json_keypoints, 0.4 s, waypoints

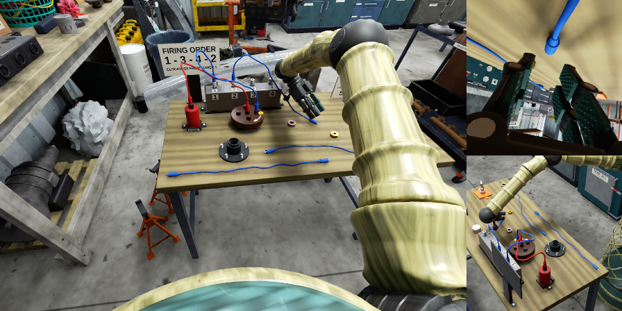R 794 -610 62, -66 -44 -61, 55 -83 0, 35. Base. Camera 127 -24 619, 66 -20 -72, -29 -96 0
{"arm": {"points": [873.0, -556.7, 135.3, 778.8, -587.0, 62.1, 809.1, -632.5, 62.3]}, "base": [0.0, 0.0, 0.000]}

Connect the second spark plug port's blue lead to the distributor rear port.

{"arm": {"points": [864.7, -549.4, 103.2, 774.2, -588.8, 29.7, 808.8, -631.1, 30.1]}}
